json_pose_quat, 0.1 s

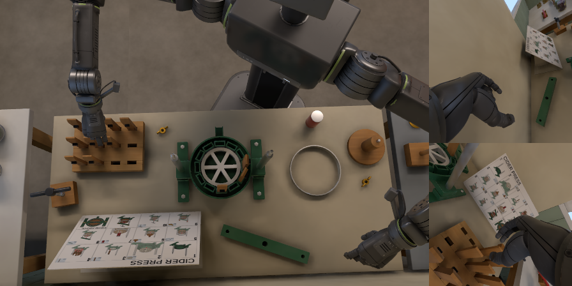R 494 -357 955, 13 -16 -98, 75 66 -1, 28, tips 13 19 105, 20 60 106, 6 60 105, -9 33 55, -18 33 50. L 432 399 1142, 10 -4 -99, -93 34 -11, 32, tips 13 -9 104, 13 -70 106, 5 -36 62, -9 -34 56, -18 -32 50. Base. Camera 550 77 2048, -18 -11 -98, -50 87 0
{"right": {"position": [0.494, -0.357, 0.955], "rotation": [0.092, 0.410, 0.906, -0.045], "gripper": 0.028, "thumb": [0.013, 0.019, 0.105], "index": [0.020, 0.060, 0.106], "middle": [0.006, 0.060, 0.105], "ring": [-0.009, 0.033, 0.055], "little": [-0.018, 0.033, 0.050]}, "left": {"position": [0.432, 0.399, 1.142], "rotation": [0.029, -0.573, 0.818, -0.046], "gripper": 0.032, "thumb": [0.013, -0.009, 0.104], "index": [0.013, -0.070, 0.106], "middle": [0.005, -0.036, 0.062], "ring": [-0.009, -0.034, 0.056], "little": [-0.018, -0.032, 0.050]}, "base": [0.000, 0.000, 0.000]}

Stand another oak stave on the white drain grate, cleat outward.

{"right": {"position": [0.496, -0.364, 0.913], "rotation": [0.095, 0.453, 0.885, -0.048], "thumb": [0.012, 0.020, 0.105], "index": [0.019, 0.060, 0.105], "middle": [0.005, 0.059, 0.105]}, "left": {"position": [0.432, 0.399, 1.141], "thumb": [0.013, -0.009, 0.105], "middle": [0.005, -0.037, 0.062], "ring": [-0.009, -0.034, 0.055]}}
